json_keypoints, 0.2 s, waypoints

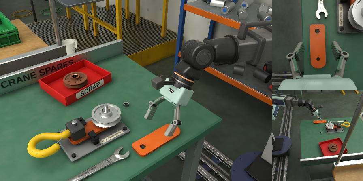R 690 -191 62, 55 0 -84, 0 -100 0, 76. Base. Camera 1075 203 581, -49 -64 -59, -79 61 0
{"arm": {"points": [623.9, -190.7, 162.7, 689.6, -142.9, 62.3, 689.7, -238.5, 62.3]}, "base": [0.0, 0.0, 0.000]}

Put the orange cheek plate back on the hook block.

{"arm": {"points": [623.8, -190.6, 158.3, 689.4, -142.6, 57.9, 689.5, -238.2, 57.8]}, "base": [0.0, -0.2, 0.000]}
